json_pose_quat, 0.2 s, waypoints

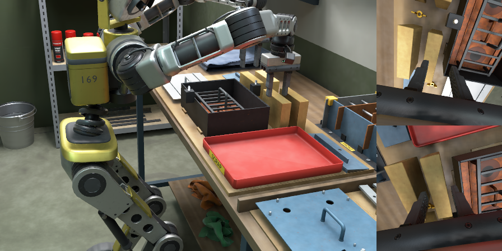R 494 -160 124, 0 0 -100, -100 -1 0, 44. L 473 10 167, 0 0 -100, -100 -1 0, 40. Base. Camera -150 -1295 601, 27 86 -43, 96 -29 2
{"right": {"position": [0.494, -0.160, 0.124], "rotation": [0.001, 0.711, -0.703, 0.000], "gripper": 0.044}, "left": {"position": [0.473, 0.010, 0.167], "rotation": [0.001, -0.712, 0.702, -0.001], "gripper": 0.040}, "base": [0.000, 0.000, 0.000]}

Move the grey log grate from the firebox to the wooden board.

{"right": {"position": [0.494, -0.160, 0.144], "rotation": [0.000, 0.712, -0.703, 0.001]}, "left": {"position": [0.430, -0.018, 0.171], "rotation": [0.001, -0.712, 0.702, 0.001]}}
